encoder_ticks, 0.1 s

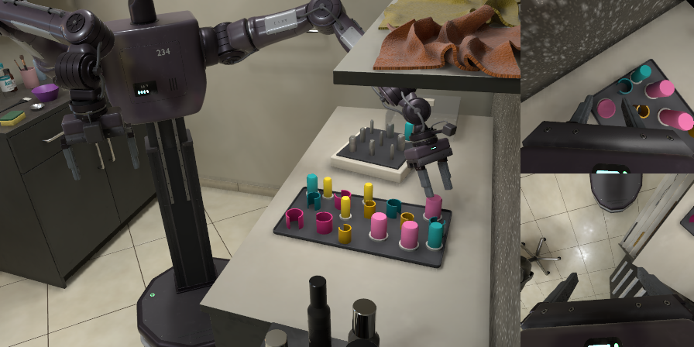R joints 136 17 -129 83 -75 45 146, 540 -133 328, 0 0 -100, 0 100 0, 110. L joints -53 120 1 67 -13 21 -54, 557 648 100, 47 11 -88, 22 -98 0, 53. Torso joints 767. Base. Camera 1476 4 780, -85 17 -49, 24 97 -9
3593,2244,586,2988,1192,2565,3713,110,1440,3417,2065,2811,1905,2290,1438,53,767,0,0,2048

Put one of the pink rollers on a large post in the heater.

3594,2244,586,2988,1192,2565,3713,110,1406,3417,2080,2801,1920,2285,1444,53,767,0,0,2048
